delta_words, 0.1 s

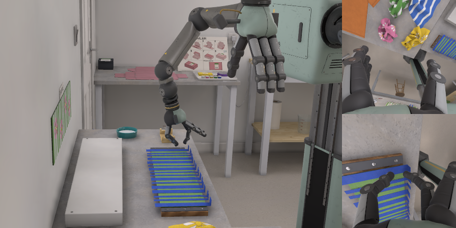R 60 661 1907, 25 97 2, 96 -25 10, 19, tips 0 -20 145, 23 102 130, 0 17 147, -23 103 129. L 170 192 972, 0 100 0, -40 0 92, 126, tips 0 76 145, 23 -74 147, 0 -74 147, -23 -74 147. Base. Camera 720, 1 27 96, 100 -3 0

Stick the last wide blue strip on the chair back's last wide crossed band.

R left 22 down 17 near 2 tipright 1 close 1t500501500i500501499m500500500r500499500 L right 0 tipaway 0 B500500500
